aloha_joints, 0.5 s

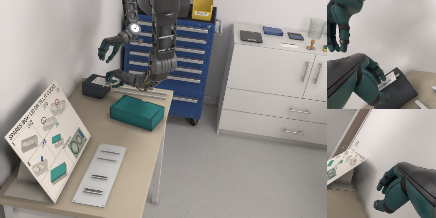R joints 15 72 -104 121 83 55 -45, 207 -175 229, 45 39 -80, 69 41 59, 23, tips 15 27 125, 24 66 125, 6 66 125, -10 40 66. L joints -7 -5 -83 48 66 56 -52, 173 -207 79, 57 -38 -73, -60 42 -68, 26, tips 15 -26 124, 24 -68 125, 6 -68 125, -10 -40 66. Torso joints 680. Base. Camera 351 1560 1017, -22 -83 -52, -97 21 9
[-0.118, -0.096, -1.447, 0.840, 1.152, 0.971, -0.909, 0.28, 0.015, -0.026, 0.124, 0.024, -0.068, 0.125, 0.006, -0.068, 0.125, -0.010, -0.040, 0.066, 0.257, 1.265, -1.811, 2.119, 1.442, 0.953, -0.792, 0.24, 0.015, 0.027, 0.125, 0.024, 0.066, 0.125, 0.006, 0.066, 0.125, -0.010, 0.040, 0.066, 0.680, 0.000, 0.000, 0.000]

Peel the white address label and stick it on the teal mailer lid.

[-0.115, -0.101, -1.444, 0.834, 1.151, 0.967, -0.908, 0.19, 0.015, -0.030, 0.124, 0.024, -0.063, 0.125, 0.006, -0.064, 0.125, -0.010, -0.040, 0.067, 0.258, 1.266, -1.811, 2.120, 1.441, 0.952, -0.791, 0.24, 0.015, 0.027, 0.125, 0.024, 0.066, 0.125, 0.006, 0.066, 0.126, -0.010, 0.040, 0.067, 0.680, 0.000, 0.000, 0.000]
